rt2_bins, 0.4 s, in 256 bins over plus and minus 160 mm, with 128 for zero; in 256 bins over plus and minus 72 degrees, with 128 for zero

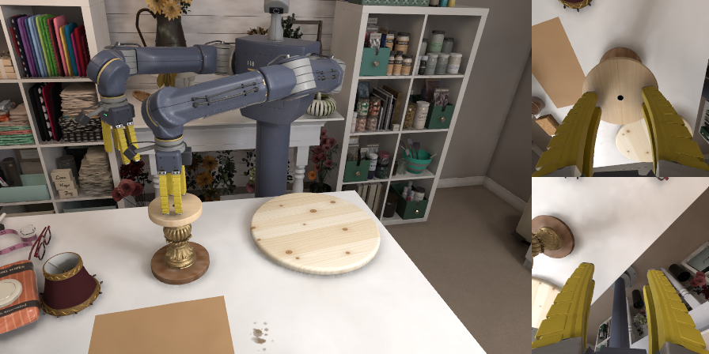R 709 -118 241, 0 0 -100, -26 -97 0, 80. L 776 135 205, 0 0 -100, -82 -57 0, 68. Camera 1356 701 710, -77 -42 -48, -49 87 4

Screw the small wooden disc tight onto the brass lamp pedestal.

0 128 128 128 128 128 128 70 128 128 119 128 128 155 104
